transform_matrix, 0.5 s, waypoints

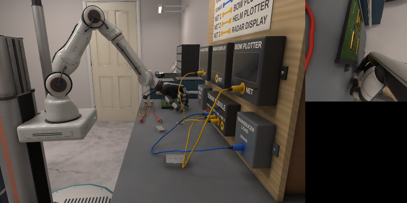R 690 118 859, 50 -57 -65, 74 67 -1, 5, tips 24 47 154, 26 82 157, 9 64 89, -14 60 80, -31 59 73. Base. Camera 448 -959 1175, 5 97 -23, 100 -5 -1
matrix: -0.442 0.744 0.501 0.690 0.475 0.668 -0.572 0.118 -0.761 -0.015 -0.649 0.859; gripper: 0.005; thumb: 0.024 0.047 0.154; index: 0.026 0.082 0.157; middle: 0.009 0.064 0.089; ring: -0.014 0.060 0.080; little: -0.031 0.059 0.073
base: 0.000 0.000 0.000

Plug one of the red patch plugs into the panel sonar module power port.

matrix: -0.562 0.523 0.640 0.701 0.336 0.852 -0.401 0.122 -0.755 -0.010 -0.655 0.859; gripper: 0.000; thumb: 0.025 0.055 0.151; index: 0.027 0.076 0.154; ring: -0.014 0.060 0.079; little: -0.030 0.058 0.073
